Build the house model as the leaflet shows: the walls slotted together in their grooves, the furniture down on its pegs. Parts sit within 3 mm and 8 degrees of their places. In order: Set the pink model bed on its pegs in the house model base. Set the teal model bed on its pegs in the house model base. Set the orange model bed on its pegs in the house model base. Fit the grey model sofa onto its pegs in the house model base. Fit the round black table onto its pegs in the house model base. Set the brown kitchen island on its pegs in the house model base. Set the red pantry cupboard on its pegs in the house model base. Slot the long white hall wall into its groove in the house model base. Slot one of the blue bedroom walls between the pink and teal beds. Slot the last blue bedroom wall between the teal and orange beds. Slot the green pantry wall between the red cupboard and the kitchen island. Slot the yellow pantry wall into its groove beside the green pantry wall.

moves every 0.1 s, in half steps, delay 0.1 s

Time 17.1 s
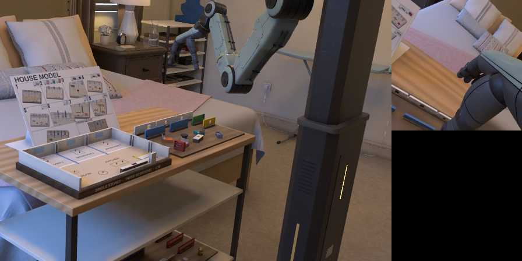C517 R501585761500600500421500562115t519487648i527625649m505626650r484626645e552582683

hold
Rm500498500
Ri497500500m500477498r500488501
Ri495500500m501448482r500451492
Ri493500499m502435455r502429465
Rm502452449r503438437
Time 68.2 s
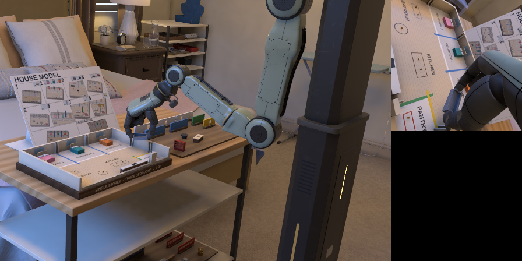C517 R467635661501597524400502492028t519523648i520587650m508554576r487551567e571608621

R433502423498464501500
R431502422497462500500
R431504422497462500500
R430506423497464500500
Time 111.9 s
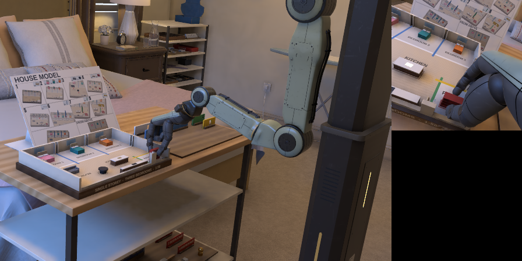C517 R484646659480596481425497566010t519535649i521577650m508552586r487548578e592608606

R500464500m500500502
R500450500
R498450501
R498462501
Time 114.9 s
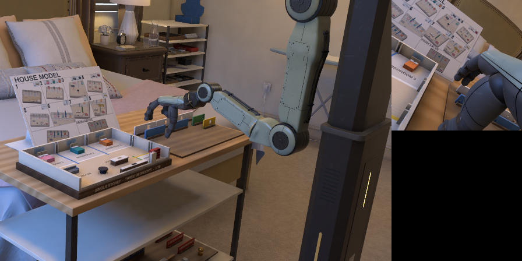C517 R484633693468593520429462560088t520505649i530612650m508612650r487549579e589608608

R499506606513498498500t500511500i500490500m500489500
R499506606508498494500t500511500i500490500m500489500
R497504607504498492500t500510500i500490500m500489500
R496504608498498491500t500508500i500489500m500489500
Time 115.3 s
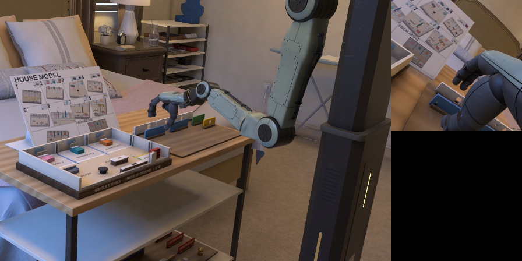C517 R484635717470592527427460556062t520518649i530599650m508599650r487549579e580607619

R496506608493500488500t500508500i500489500m500489500
R496506605490500483500t500508500i500489500m500489500
R496506598486500481500t500509500i500489500m500489500
R495506591483500480500t500510500i500489500m500489500
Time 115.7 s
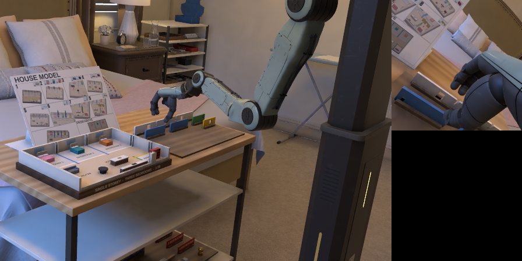C517 R483637740480596521423471557038t520528649i530585650m508585650r487549579e568601640

R496506578484500482500t500503500i500493500m500494500
R496506565485500484500t500504500i500495500m500496500
R496508555485500484500t500501499i500497499m500498499
R496508545486500485500t500500499i500499500m500499500
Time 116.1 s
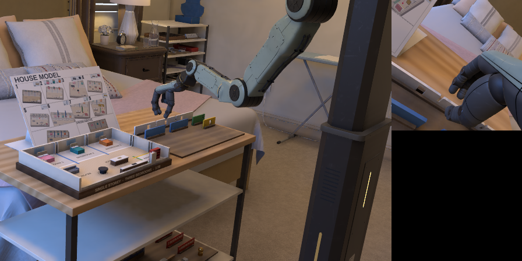C517 R483639756493599507420490559023t520534649i530576650m508577650r487549579e558588661

R498508534489500488500t500502500
R500508517t500503500i500499500m500498500
R501502504499500498500t500507499i500496499m500496499r500500497
Rt500501500i500500499m500501500r500500501
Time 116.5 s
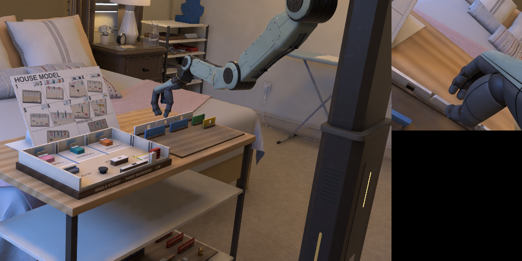C517 R483641762500600500420500559019t520537648i530575650m508575650r487549579e552576673

Ri500501500m500502500r500500501
hold
R497510500
R496520498
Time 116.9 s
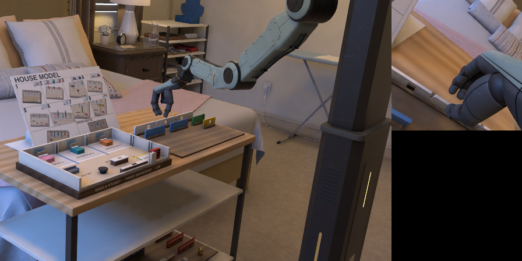C517 R483641762500600500420500559019t520537648i530575650m508576650r487549580e552576673

R496528495
R498534497
R499532498
R499522498
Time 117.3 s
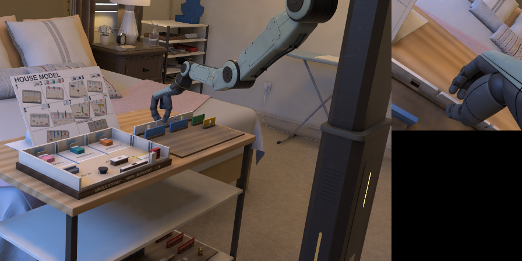C517 R482648761500600500420500559019t520537648i530575650m508576650r487549580e552575674

R500512500
R500504500
hold
hold
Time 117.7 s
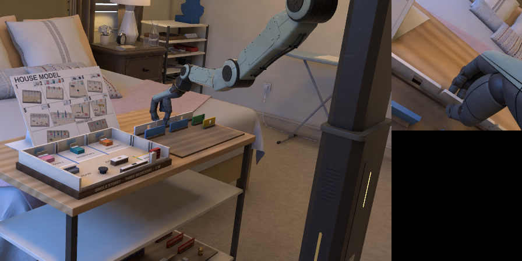C517 R482650761500600500420500559019t520537648i530575650m508576650r487549580e551574674

Rt500504500i500496500m500496500
Ri500495500m500495500
Rt500504500i500495500
Rt500504500i500495500m500495500
Ri500495500m500495500
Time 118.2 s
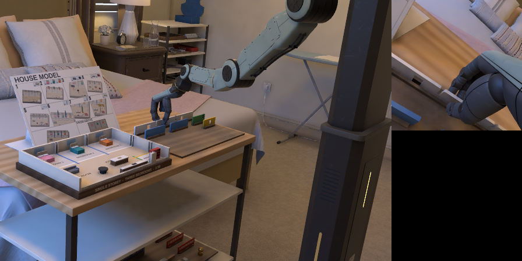C517 R482650761500600500420500559011t520541648i530571650m508572650r487549580e551574674

Rt500504500i500495500m500495500
Rt500504500i500494500m500495500
Rt500502500i500499500m500495500
Rt500506498i499496498m500497498r500500499
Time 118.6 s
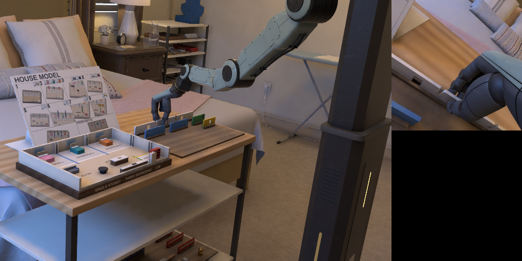C517 R482650761500600500420500559004t520544649i531566651m508567650r487549580e551574674

Rt501516494i498492496m499494496r500500496
Rt503525490i497488495m499490494
R500500500r500500496
Ri498487495m499489494r500500497
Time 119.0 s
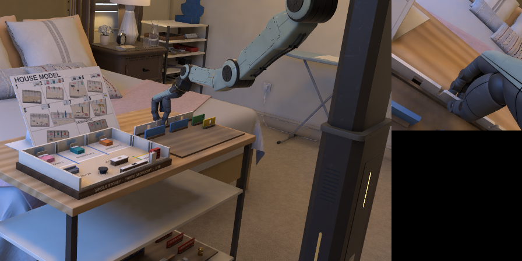C517 R482650761500600500420500559001t520546648i530565650m508566649r487549577e551574674

Ri498487495r500500497
Rr500500497
Rr500501497
R500490500
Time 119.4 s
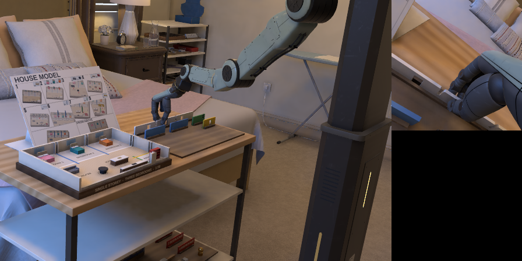C517 R482650761500600500420500559000t520546648i531565650m508565649r487549573e551574674

R500474500r500501497
R500464500
R500462500r500501497
R500472500
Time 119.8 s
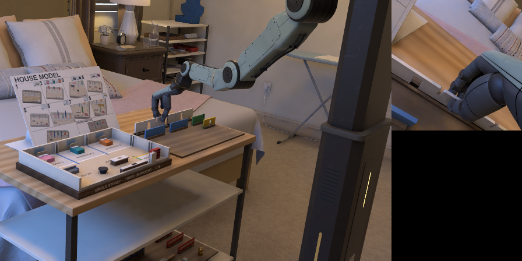C517 R482646761500600500420500559000t520546648i531565650m508566649r487550570e552575673

hold
hold
hold
R496482488
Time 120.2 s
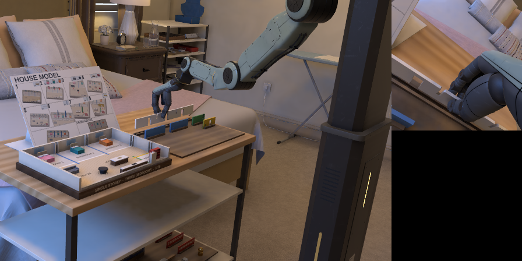C517 R482642761500600500420500559000t520546648i531565650m508566649r487551568e552576673

R488468474
R476464448
R464466425
R459474411
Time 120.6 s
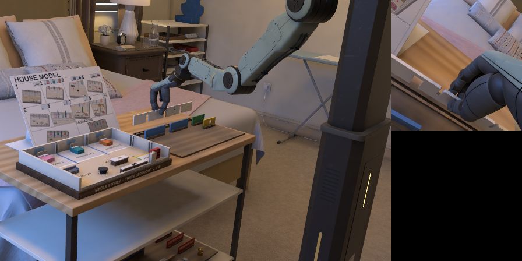C517 R479637755500600500420500559000t520546648i531565650m508566649r487551568e552580668

R455480406
R454486405
R454488405
R455490404
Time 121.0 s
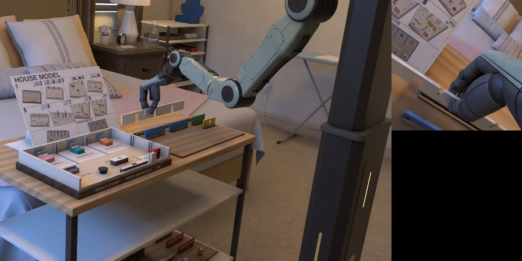C517 R470632735500600501420499560000t520546648i531565650m508566649r487551568e551589655

R455492404500500500500
R455494404
R454494405
R454496405
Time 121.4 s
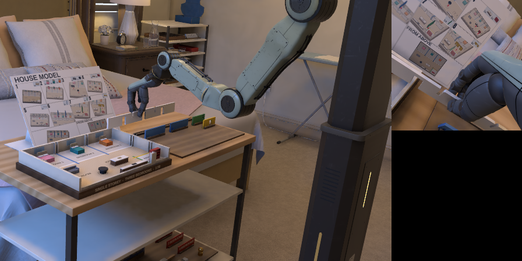C517 R460630714500600501420499560000t520546648i531565650m508565649r487551568e549593643

R455498404
R455498404
R455498404500502500500
R455498404
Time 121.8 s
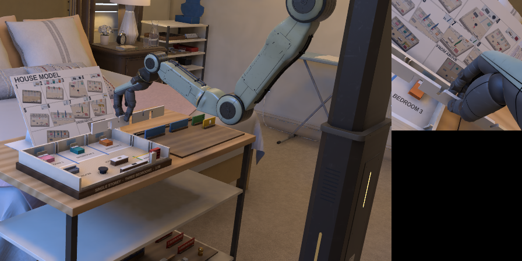C517 R450629692500600501420499560000t520546648i531565650m508566649r487551568e547596634

R454500405498500501500
R455500406
R457502405
R455504404
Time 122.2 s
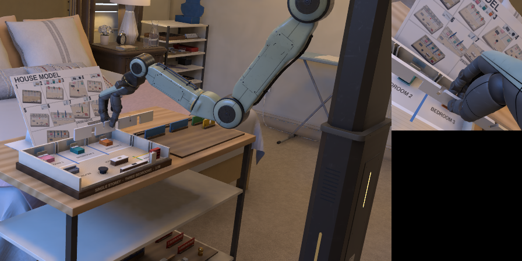C517 R440629671499600501420499561000t520546648i531565650m508566649r487551568e544596626

R455506404
R457508410
R462512419
R472514439
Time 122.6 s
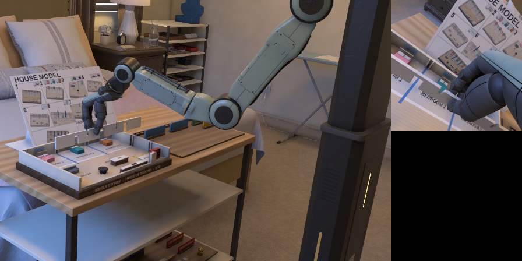C517 R430631650500600501420499560000t520546648i531565650m508566649r487551568e539594618

R482516463
R492510483500500503500
hold
hold
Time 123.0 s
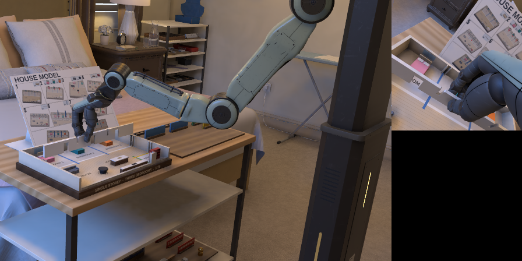C517 R425634640499600501420499560000t520546648i531565650m508566649r487551568e536593615

hold
R500504503
R500506503500502500500
R500504503
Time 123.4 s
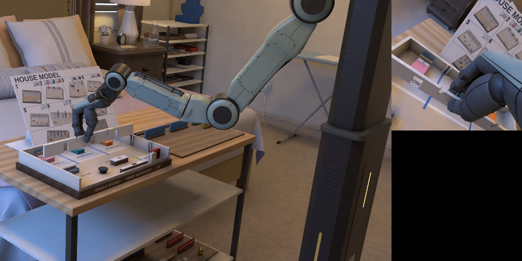C517 R425634640499600501420498560000t520546648i531565650m508566649r487551568e537594615

hold
hold
hold
R500500500502500499500
R500502500
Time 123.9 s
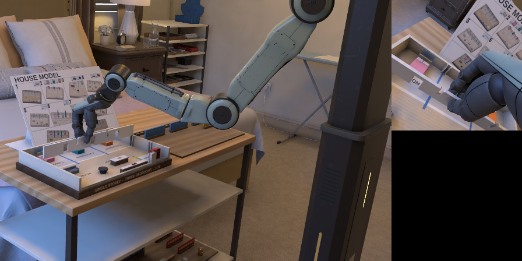C517 R425635641499600501421498561000t520546648i531565650m508566649r487551568e537594615

R500504500
R500508500
R502510499
R502512499
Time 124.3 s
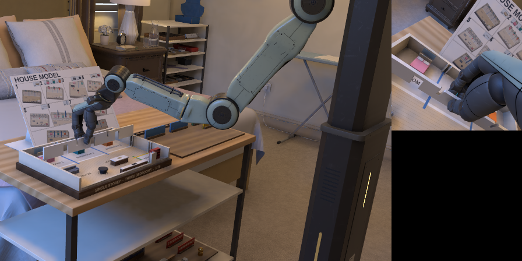C517 R425636641499600501421498561000t520546648i531565650m508566649r487551568e537594615

hold
hold
hold
R500512500
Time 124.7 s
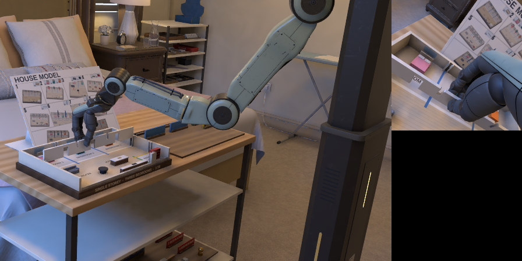C517 R425638641499600501421498561000t520546648i531565650m508566649r487551568e537594614

R502524499
R502528499
R500528500
R500526500
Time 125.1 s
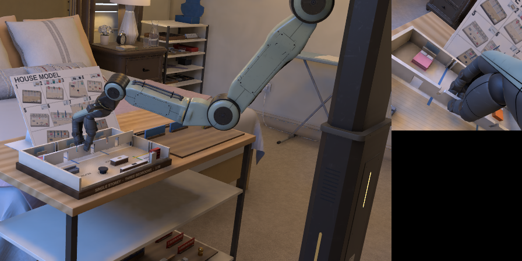C517 R425643641499600501421498561000t520546648i531565650m508566649r487551568e537594614

R503524500
R501514502
hold
hold
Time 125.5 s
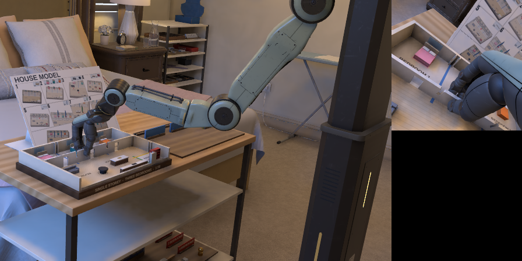C517 R425646641499600501421498561000t520546648i531565650m508565649r487551568e538594614

R500504500t502512496i499493498m499495498
Rt501500500i500499500m500499500
Rt500499500i500501500m500501500
hold
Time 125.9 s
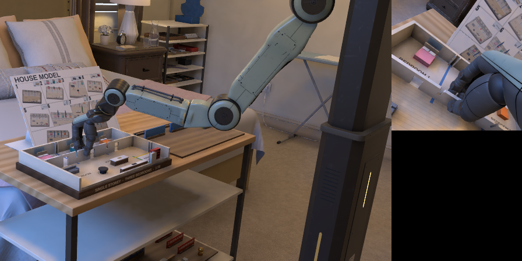C517 R425646641499600501421498561002t520544648i531565650m508566650r487551568e538594614

Rt500500499i500501500m500501500
Ri500501500m500501500
Rt500496500i500505500m500505500
Rt500496500
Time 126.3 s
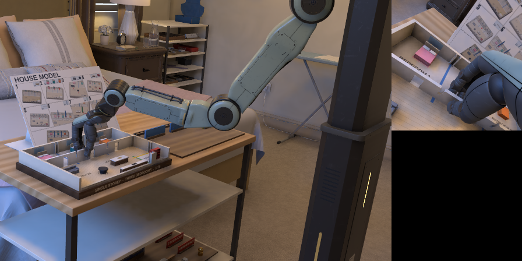C517 R425647641499600501421498561005t520543648i531567650m508568650r487551568e538594614

Rr500500501
Rt500499500i500503500r500498506
Rt500499501i500503500m500502500r500497508
Rt500499501m500502500r500498508
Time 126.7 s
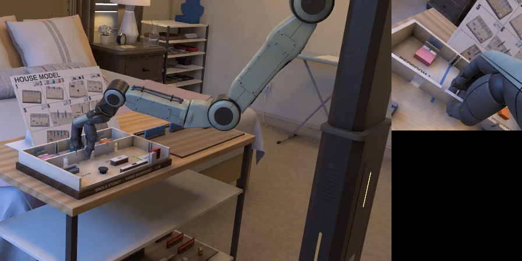C517 R425647641499600501421498561013t520540648i531572650m508572650r487549571e538594614

R500488500r500500506
R501470502t500499500
R507460510502500506500t500498500i500502500m500502500r500500502
R517456522506500515500r500500501
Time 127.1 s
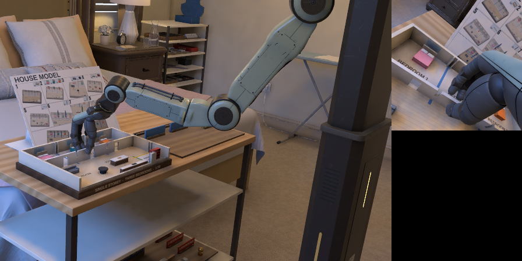C517 R425642641498600502421497561016t520538649i531574650m508574650r487549579e538594614

R531462542511500522500r500500501
R546472561513500528500
R555484576514500529500
R556490585516500528500
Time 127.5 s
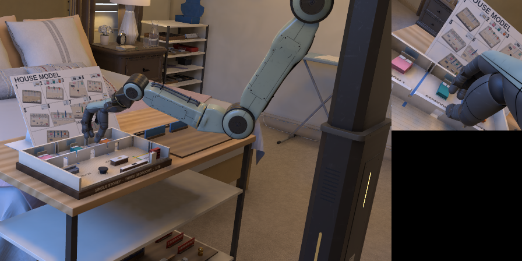C517 R432635652481598510423479560020t519537649i531576650m508576650r487548580e550600615

R557496590515502524500
R557500590513502518500
R557502590511500512500
R555502591509500506500
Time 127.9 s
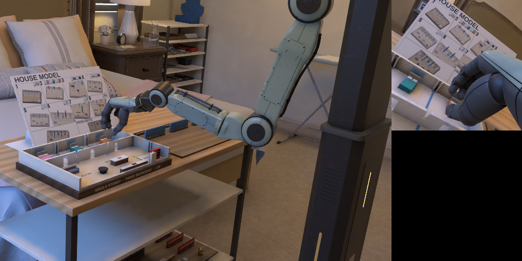C517 R444634672466592520428461557020t519537649i531576650m508576650r487549580e567605616

R554504589508500501500
R553506590506500495500
R553506590504500489500
R550506590504500485500
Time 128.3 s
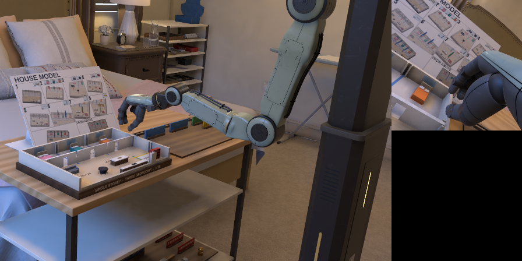C517 R456634692466591524427459555020t519537649i531576650m508576650r487549580e572606618

R550508590503502480500
R548508591501502474500
R546508588499502468500
R541510582498504464500
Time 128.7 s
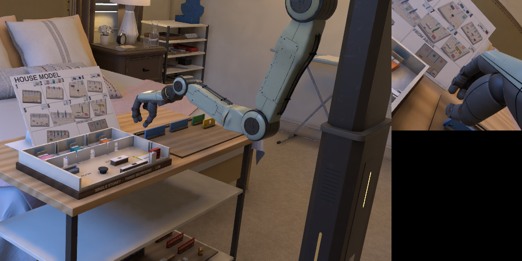C517 R468636712482595525421471554020t519537649i531576650m508576650r487549580e568604626

R537510572498506464500
R530510563496506465500
R523510548497506472500
R514512529497504480500
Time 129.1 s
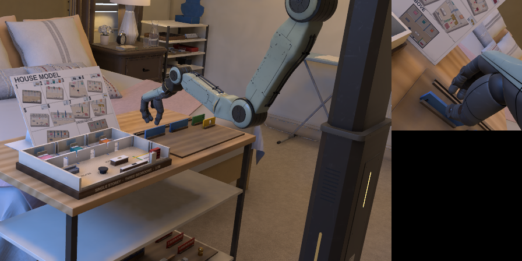C517 R477639728508597522419493558020t519537649i531576650m508576650r487549580e559599639

R506510515499502488500
R502502506
R501500502502500499500
hold
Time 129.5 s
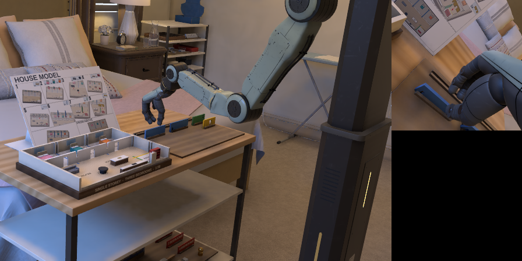C517 R478641731515597521419500559020t519537649i531576650m508576650r487549580e556596643

hold
R500512500
R500524500
R500532500
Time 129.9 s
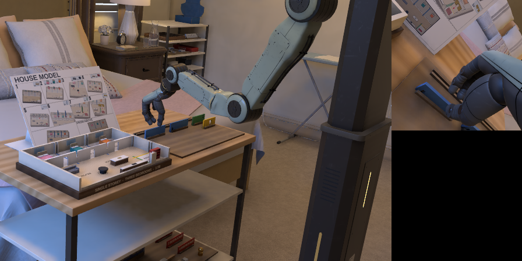C517 R478643731515596521419500559020t519537649i531576650m508576650r487549580e556596643

R500534500
R502530499
R502520499
R500510500
